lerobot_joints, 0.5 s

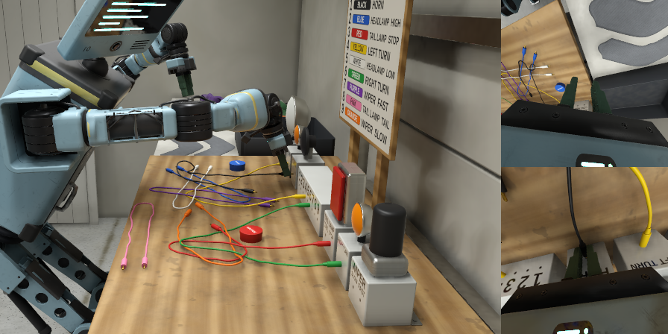R joints 125 -2 -95 53 79 -77 58, 678 26 45, 34 0 -94, 1 100 1, 10. L joints 148 87 -78 124 112 -105 12, 368 392 217, 22 -14 -97, 51 86 -1, 26. Torso joints 336. Base. Camera 454 -1464 519, 7 95 -30, 100 -7 3
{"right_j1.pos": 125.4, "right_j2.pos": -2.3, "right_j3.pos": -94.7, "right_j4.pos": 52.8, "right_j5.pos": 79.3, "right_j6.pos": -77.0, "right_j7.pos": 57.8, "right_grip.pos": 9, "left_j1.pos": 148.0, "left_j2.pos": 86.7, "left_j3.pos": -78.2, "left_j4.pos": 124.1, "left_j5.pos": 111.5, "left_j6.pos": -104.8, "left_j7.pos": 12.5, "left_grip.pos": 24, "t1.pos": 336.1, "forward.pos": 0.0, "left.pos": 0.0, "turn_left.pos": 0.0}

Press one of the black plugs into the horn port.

{"right_j1.pos": 124.2, "right_j2.pos": -7.4, "right_j3.pos": -93.7, "right_j4.pos": 40.0, "right_j5.pos": 79.7, "right_j6.pos": -75.8, "right_j7.pos": 50.1, "right_grip.pos": 0, "left_j1.pos": 147.7, "left_j2.pos": 86.4, "left_j3.pos": -78.5, "left_j4.pos": 123.6, "left_j5.pos": 111.2, "left_j6.pos": -104.6, "left_j7.pos": 12.1, "left_grip.pos": 24, "t1.pos": 336.1, "forward.pos": -0.3, "left.pos": -0.1, "turn_left.pos": 0.0}
